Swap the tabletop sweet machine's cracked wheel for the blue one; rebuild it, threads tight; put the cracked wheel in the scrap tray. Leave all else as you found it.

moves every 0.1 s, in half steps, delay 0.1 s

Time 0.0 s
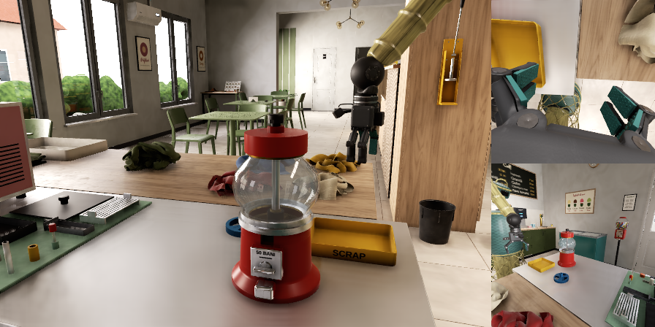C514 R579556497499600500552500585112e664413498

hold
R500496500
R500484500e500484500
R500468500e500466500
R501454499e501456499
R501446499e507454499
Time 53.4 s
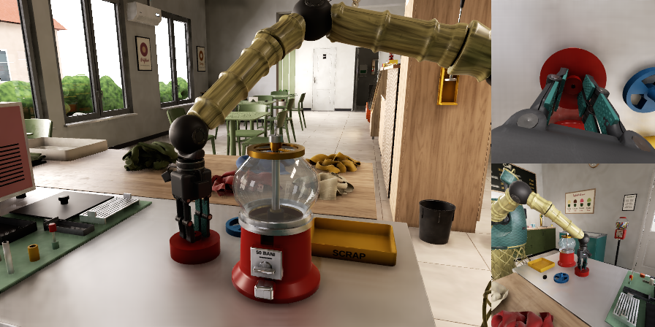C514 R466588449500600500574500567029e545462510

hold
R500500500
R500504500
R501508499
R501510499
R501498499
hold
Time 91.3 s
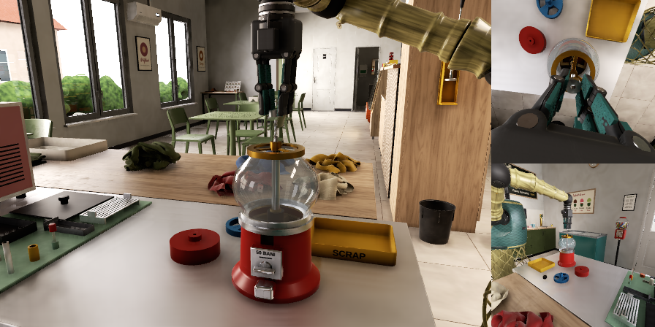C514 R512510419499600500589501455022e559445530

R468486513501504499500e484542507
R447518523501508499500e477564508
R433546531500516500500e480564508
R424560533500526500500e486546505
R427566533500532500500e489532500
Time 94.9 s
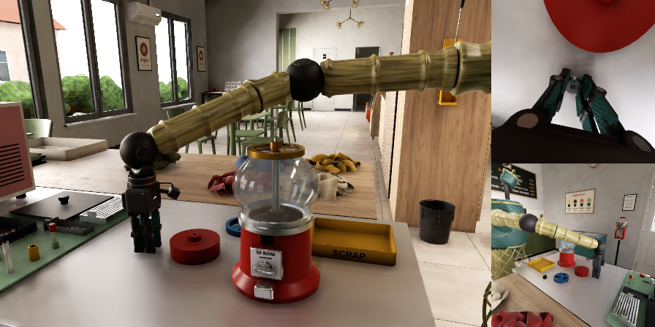C514 R437597454500600500483500401022e539503505

hold
hold
hold
hold
R501500499500500500525
hold
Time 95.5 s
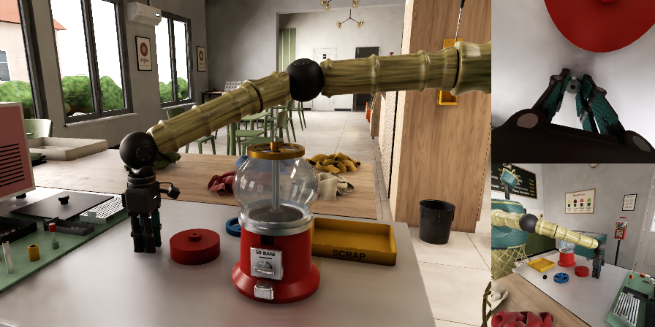C514 R437597454500600500483500401023e539503506

hold
R500496500
R500486500
R501472499
R503446497
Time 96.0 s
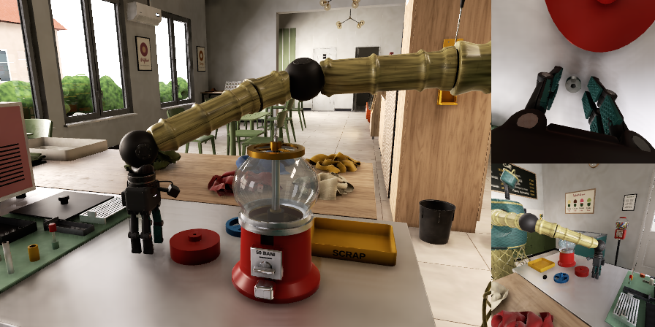C514 R437596454500600500483500401048e539502506

R506422497501502501500
R511406495500508500500e506452524
R520400489500516500500e510448529
R529402487501522499500e515444530
R536402483501528499500
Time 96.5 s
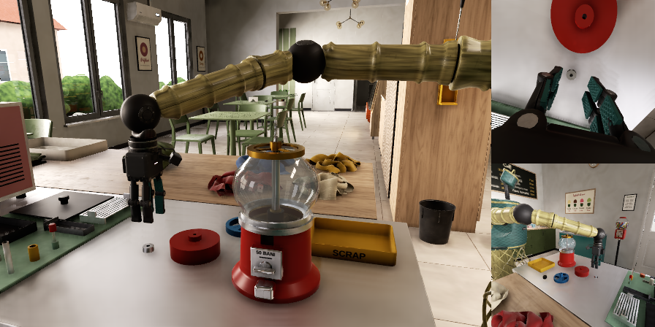C514 R440574452499600500475500403048e541490512

R544406480499532499500
R552410476499534499500
R557416473500536497500e520446527
R560418471500536497500e519454526
R565422469501534499500e521454525
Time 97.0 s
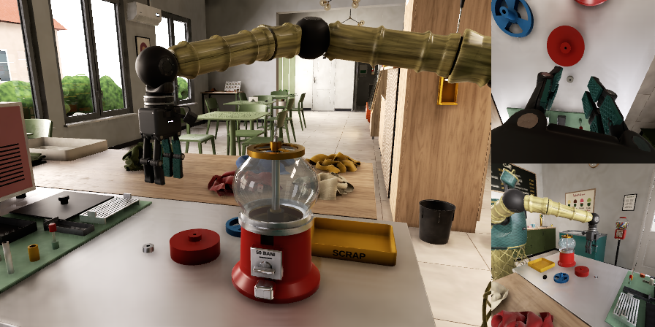C514 R453550446499600500447500415048e546474520

R569426468501536499500e522452523
R573430467500536497500e521454519
R575432465499534499500e521452516
R575436465499534499500e521458516
R579436464500536497500e519458512
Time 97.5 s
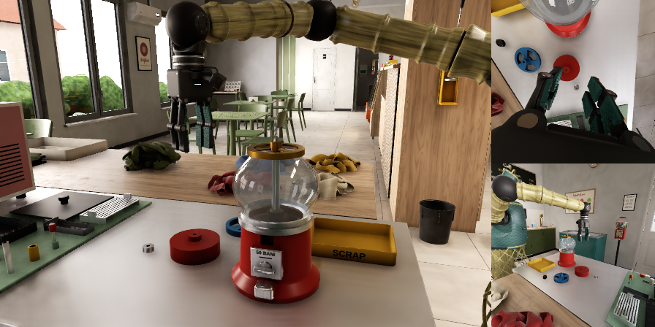C514 R472530438498600500423499436048e552461526

R580440463500536497500e518460508
R580444460500534497500e518460505
R582444461500534497500e520458503
R582446461501532499500e518460502
R585454461500528500500
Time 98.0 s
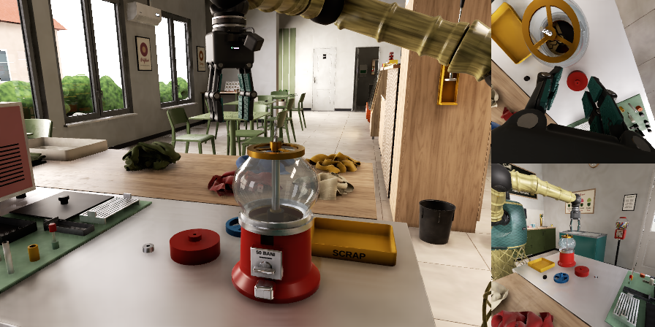C514 R493514428499600500407499464048e557450529

R583464460499522499500
R570480467500514497500
R553500475
R532518484500502497500e496506498
R513526490
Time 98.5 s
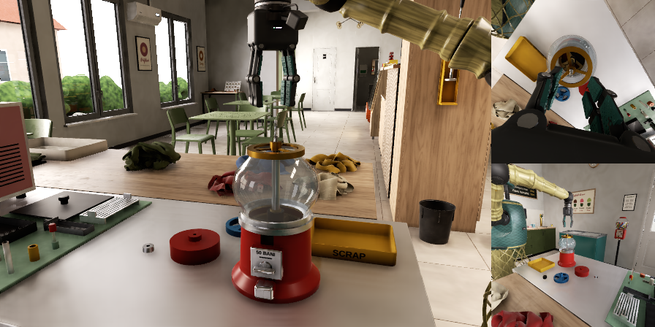C514 R512509420499600501403499478048e561441529

R503522497
R501514499
hold
hold
hold
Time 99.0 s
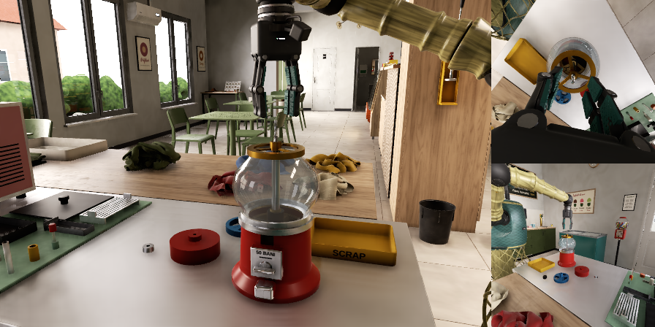C514 R512513419500600500402500478048e560443529

R501512499
R501526499
R500542497
R499552499e489524500
R500548500e489528503
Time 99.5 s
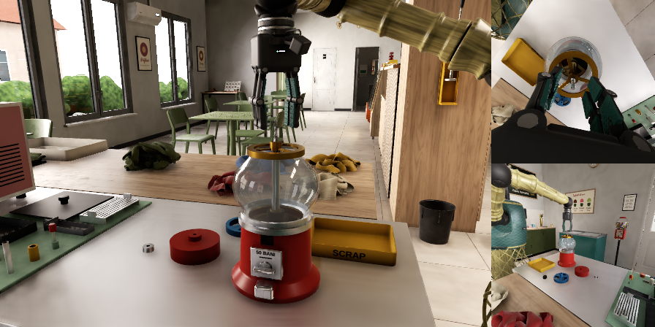C514 R512520419500600500402500478048e559445528

R501536501
R501520499
R503512497
R501506499
hold
